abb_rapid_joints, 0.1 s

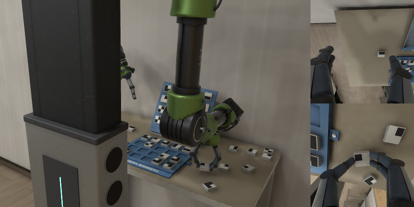R joints 3 -10 96 37 -103 68, 367 -172 39, 0 0 -100, 38 -92 0, 32, tips 0 -25 145, 12 24 147, -12 24 147. L joints 25 37 54 36 -110 65, 614 400 158, -1 0 -100, -13 -99 0, 126, tips 0 75 145, 12 -74 147, -12 -74 147. Torso joints 775. Base. Camera -629 -540 632, 81 49 -32, 52 -85 3
T_ROB_R: MoveAbsJ [3.2,-9.9,96.3,36.6,-103.1,67.5], vmax, fine, tool0;
T_ROB_R: g_MoveTo 31.6;
T_ROB_R: Set_thumb [0.0,-24.6,145.2];
T_ROB_R: Set_index [11.5,24.1,146.7];
T_ROB_R: Set_middle [-11.5,24.0,146.8];
T_ROB_L: MoveAbsJ [24.7,36.5,53.8,35.5,-110.4,64.8], vmax, fine, tool0;
T_ROB_L: g_MoveTo 126.1;
T_ROB_L: Set_thumb [0.0,75.2,145.4];
T_ROB_L: Set_index [11.5,-74.1,146.5];
T_ROB_L: Set_middle [-11.5,-74.1,146.5];
Set_torso [775.5];
Set_base [0.0,0.0,0.0];

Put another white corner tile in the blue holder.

T_ROB_R: MoveAbsJ [-4.1,-10.3,100.4,38.7,-100.7,76.7], vmax, fine, tool0;
T_ROB_R: g_MoveTo 16.8;
T_ROB_R: Set_thumb [0.0,-16.3,143.0];
T_ROB_R: Set_index [11.5,17.1,144.7];
T_ROB_R: Set_middle [-11.5,16.3,144.8];
T_ROB_L: MoveAbsJ [24.7,36.5,53.7,35.5,-110.4,64.7], vmax, fine, tool0;
Set_base [-0.2,0.0,0.0];
